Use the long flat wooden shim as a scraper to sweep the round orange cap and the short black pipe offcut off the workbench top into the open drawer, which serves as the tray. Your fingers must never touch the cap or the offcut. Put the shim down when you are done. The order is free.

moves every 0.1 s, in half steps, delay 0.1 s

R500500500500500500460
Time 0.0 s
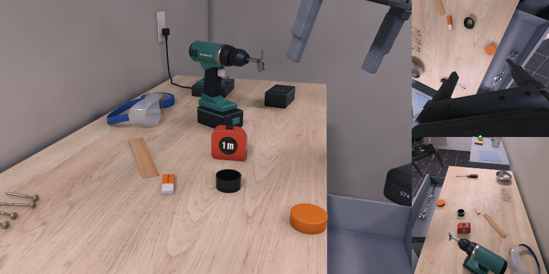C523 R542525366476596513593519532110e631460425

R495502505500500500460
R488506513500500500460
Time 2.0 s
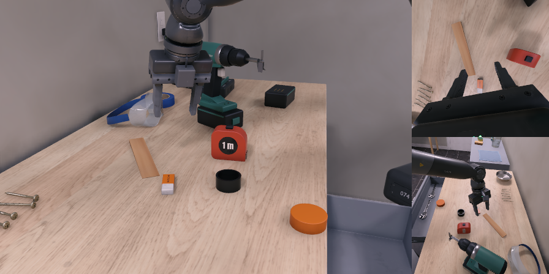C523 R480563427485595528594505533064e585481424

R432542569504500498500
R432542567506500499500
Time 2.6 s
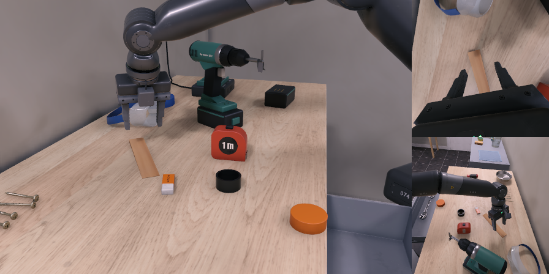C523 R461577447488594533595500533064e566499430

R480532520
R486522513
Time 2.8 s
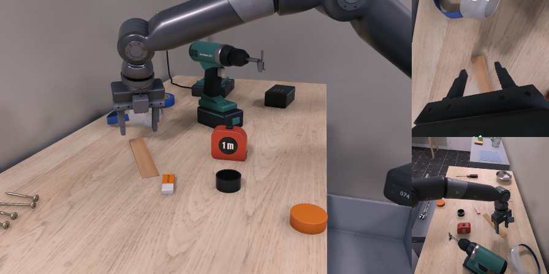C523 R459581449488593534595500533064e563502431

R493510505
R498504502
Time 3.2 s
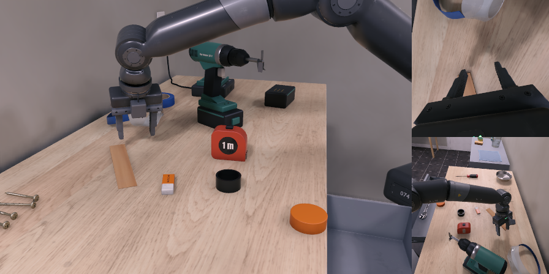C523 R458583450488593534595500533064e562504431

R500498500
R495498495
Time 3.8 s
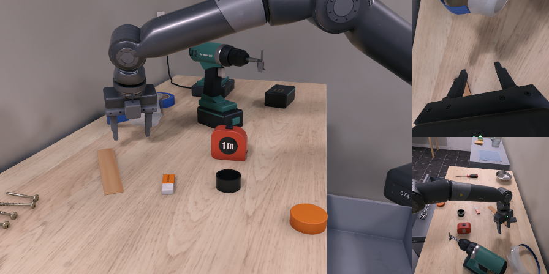C523 R453582445488593534595500533064e559509430

R470500466
R477500473
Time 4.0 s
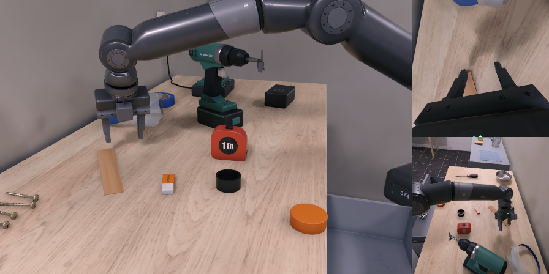C523 R450582442488593534595500533064e557514429

R484500484
R491498493
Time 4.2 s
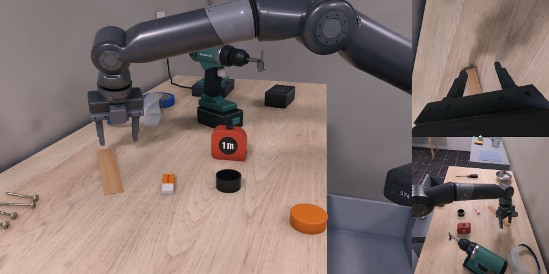C523 R448582440488593534595500533064e555517428

hold
hold
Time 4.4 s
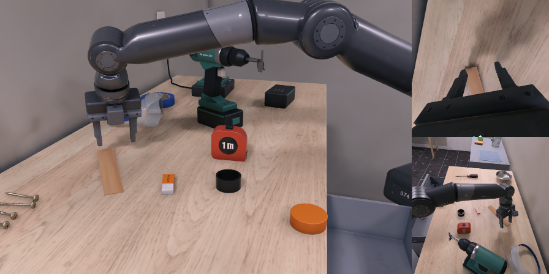C523 R448582439488593534595500533064e555518428

hold
R498500496502500500500
R495500491506500501500
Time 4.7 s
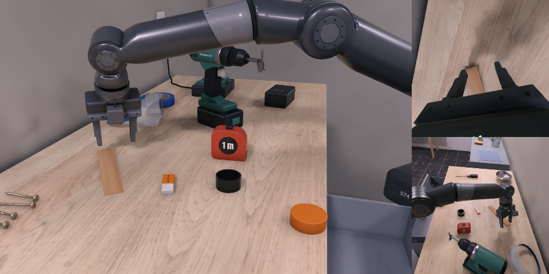C523 R448582439488593534595500533064e555518428

R490500483508498501500
R486498478510498503500
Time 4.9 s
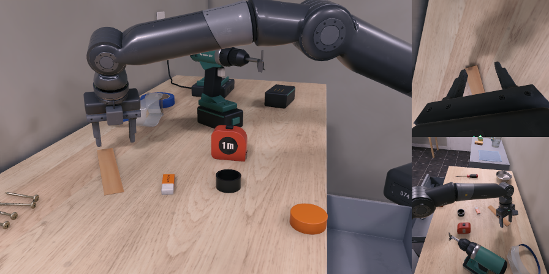C523 R447582438488592536594500533064e554520426

R485500474510498503500
R485498474509500505500
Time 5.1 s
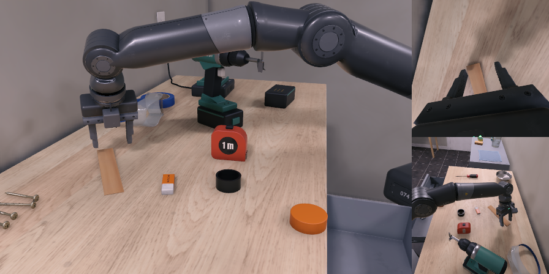C523 R446582435486591539594500534064e553523423

R488500481510500503500
R491498487
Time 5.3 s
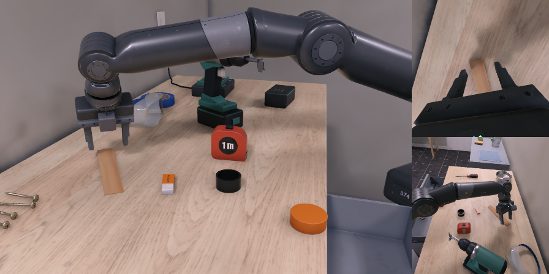C523 R444582433485589542594500534064e552526421

R496502496502500500500
hold
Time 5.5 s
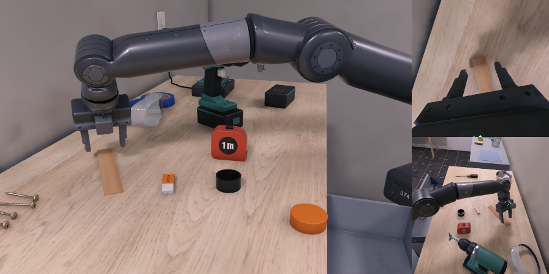C523 R443582432485589544594500534064e552528421

R500498498
hold
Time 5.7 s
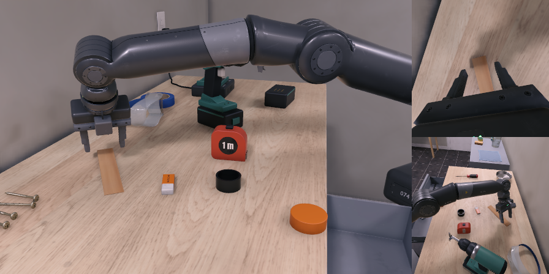C523 R443582432485588544594500534064e552528421

R500500500
hold
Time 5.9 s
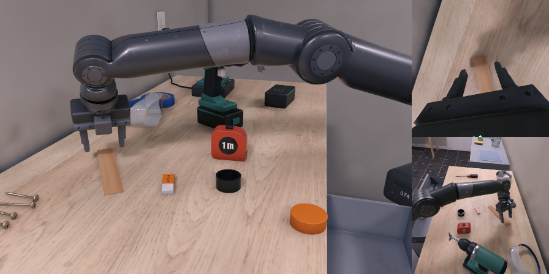C523 R443582431485588544594500534064e552528421

R500504500
R500506500
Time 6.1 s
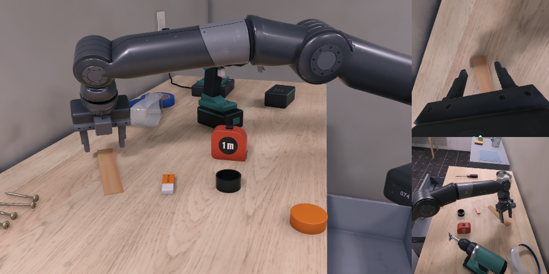C523 R443582431485588544594500534064e552528421

R500508500502500500500
R500508500
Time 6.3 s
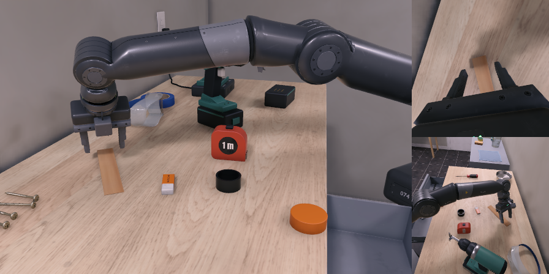C523 R443583432485588544594500534064e552528421

R500510500
R500508500
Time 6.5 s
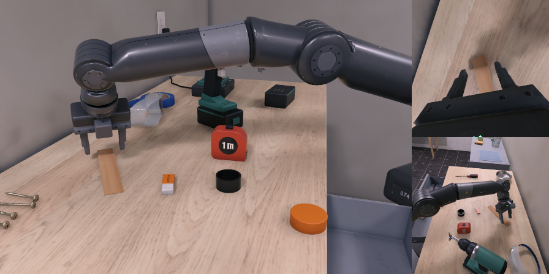C523 R443584431484588545594500534064e552528420

R500508500
R500510500
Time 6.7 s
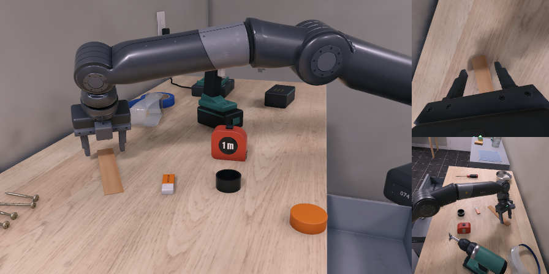C523 R443585431484588545594500534064e552529420

R500510500
R500508500
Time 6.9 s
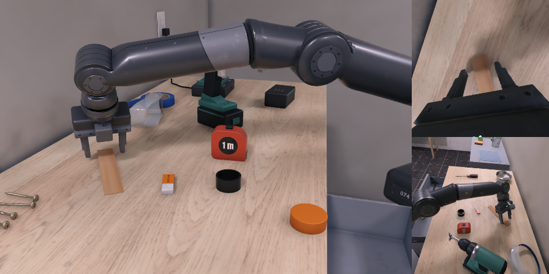C523 R443586431484588545594499534064e551529420

R500508500500498502500
R500508500
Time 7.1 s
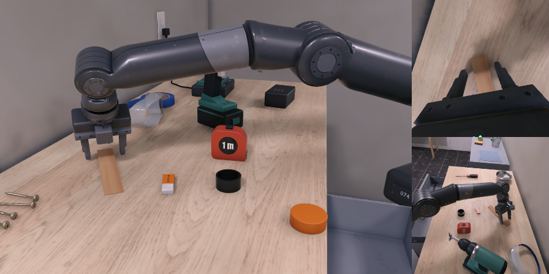C523 R443587431484588545594500534064e552528420

R500508500500500500500
R500500500500500500500
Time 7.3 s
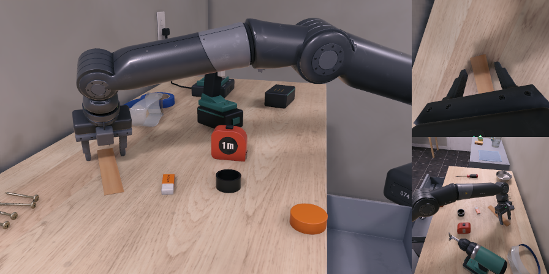C523 R443588431483588545594500535064e552528420

hold
hold
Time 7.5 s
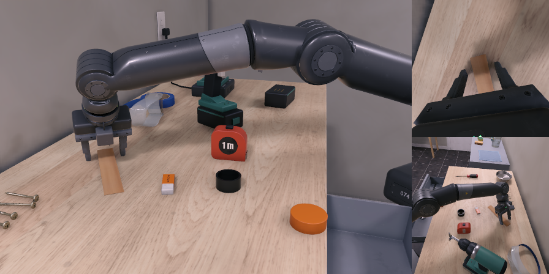C523 R443588431484588545594500535064e552528420

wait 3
R500500500500500500460
R500500500500500500460
R500500500500500500460
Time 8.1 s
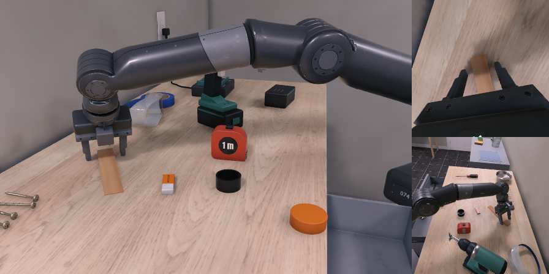C523 R443588431484588545594500535064e552528420

hold
R500500500500500500460
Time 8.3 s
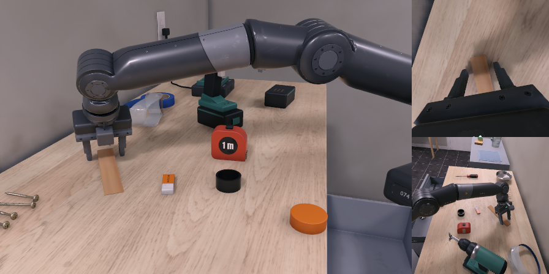C523 R443588431484588545594500535051e552528420

R498500500500500500460
R498500500500500500460
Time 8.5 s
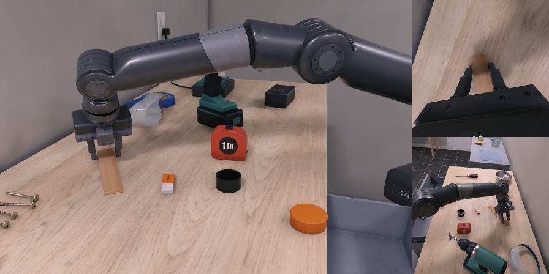C523 R443588431484588545594500535036e552528420

R500500502500500500490
R500500500500500500490
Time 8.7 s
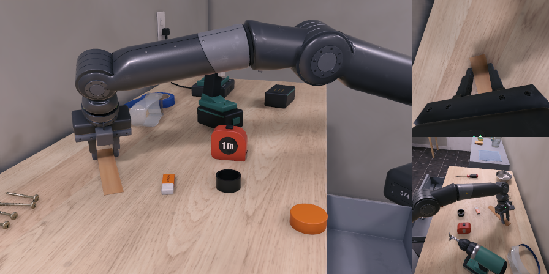C523 R443588432484588545594500535035e552528420

R502496500500500500490
R502490498
R505474495500492502500
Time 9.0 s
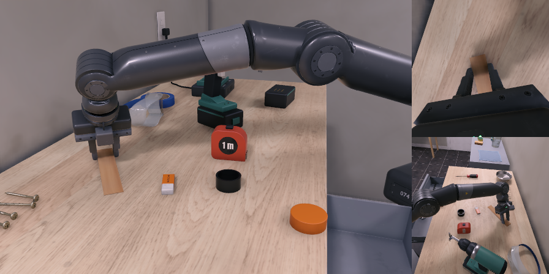C523 R443587431484588545594500535035e552528420

R509462491500484504500
R516450484501474506500
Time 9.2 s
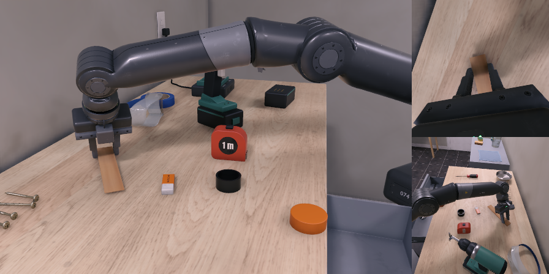C523 R444584431481588544592500538035e555521419

R521450478503466506500
R525450473503458508500
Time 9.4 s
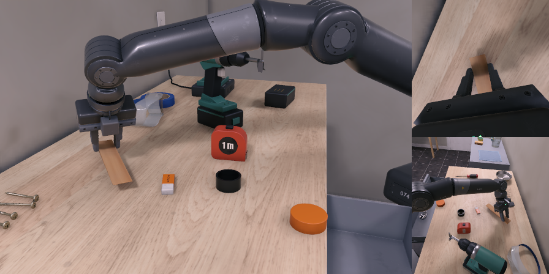C523 R446579429475587542588502548035e561510418

R528458469505454509500
R530466469509452511500
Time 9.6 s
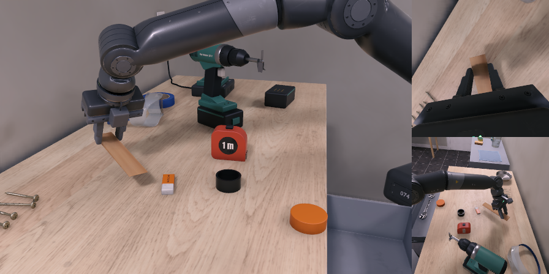C523 R449574426465585539578504562035e568500419

R532474469511452513500
R532480467511452513500
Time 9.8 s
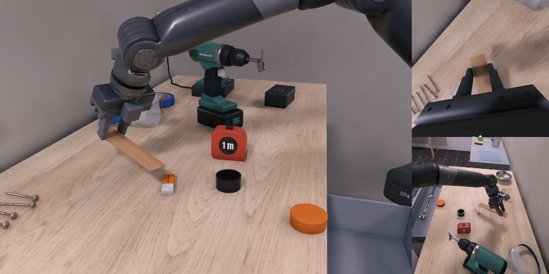C523 R452571423455582535566505575035e575491419

R530484467513454514500
R528492471513460512500
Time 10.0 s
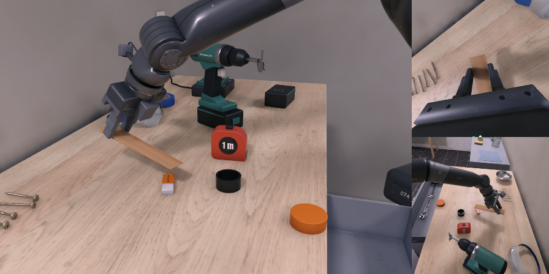C523 R455569419445578529551504586035e581485419

R523496476511468509500
R516502486507478507500
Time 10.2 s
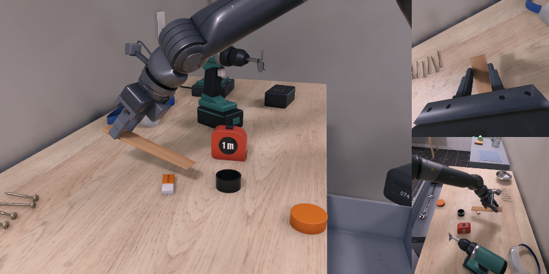C523 R458568416438574524538502592035e586482418

R511504489505486505500
R505502495
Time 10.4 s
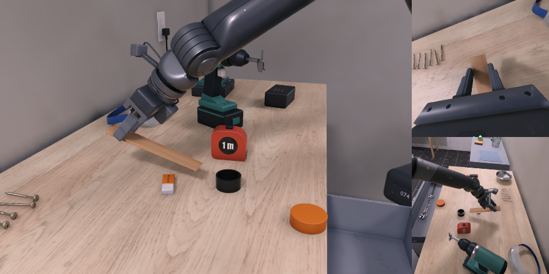C523 R460568414434572521531501595035e587481418

R500500498500498502500
R500500500
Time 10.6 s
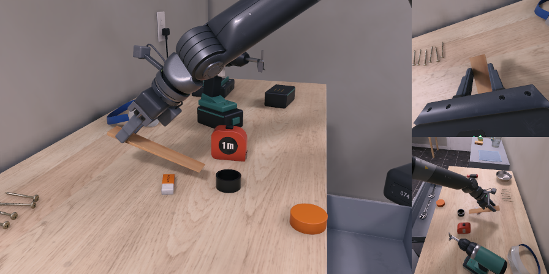C523 R460568414433572521529500596035e588481417

R500500500500500500500
hold
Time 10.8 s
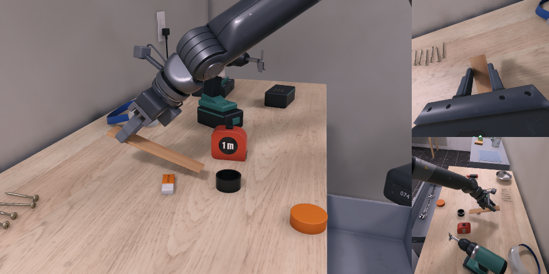C523 R460568414433571520529501596035e588481417

hold
R502502500
